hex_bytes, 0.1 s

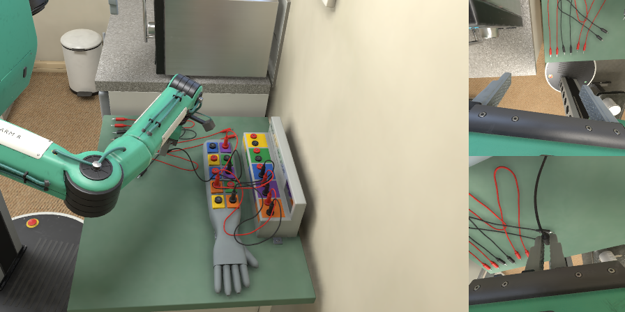R -121 813 907, -26 97 2, -4 1 -100, 10. L -270 520 1190, 0 100 0, -12 0 -99, 110. Camera 931, 6 67 74, 100 -10 0

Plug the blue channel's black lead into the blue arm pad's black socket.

8677A776B7FE8EB7D8FF9800800800800800800000
